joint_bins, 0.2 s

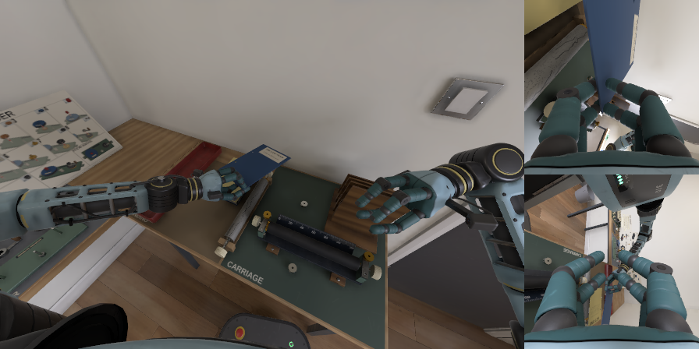R joints 23 46 -6 113 134 -101 -44, 326 -154 298, -44 86 -28, 10 35 93, 17, tips 18 -17 131, 19 17 131, -19 17 131, -19 -17 131. L joints 83 78 -110 128 -7 -3 -91, 476 129 163, 60 -72 -36, 36 -16 92, 0, tips 18 0 127, 19 -14 134, -19 -14 134, -19 -5 119. Torso joints 687. Base. Camera 131 13 586, 67 11 -74, 16 -99 0

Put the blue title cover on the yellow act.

128 128 128 128 128 128 128 40 128 128 128 128 128 128 128 128 128 128 128 128 79 117 160 125 88 73 171 0 128 128 128 128 128 128 128 128 128 128 128 128 128 128 128 128
